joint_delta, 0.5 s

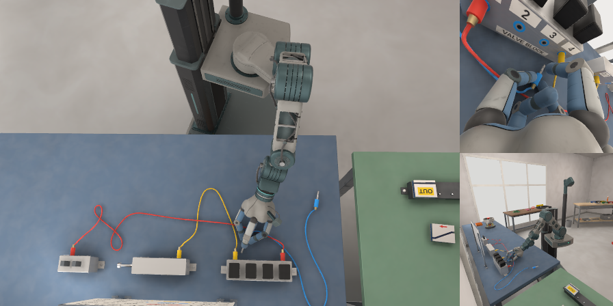R joints 22 56 36 114 13 -21 105, 264 -617 16, -4 -79 -61, -100 6 -1, 8, tips 0 -12 158, 37 0 157, 0 15 158, 24 0 99. Torso joints 552. Base. Camera 306 -721 1292, -15 27 -95, 94 35 -5

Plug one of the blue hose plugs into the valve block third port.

R501499502499500504500492t500505497i500500500m500495498r500500501 B500500500
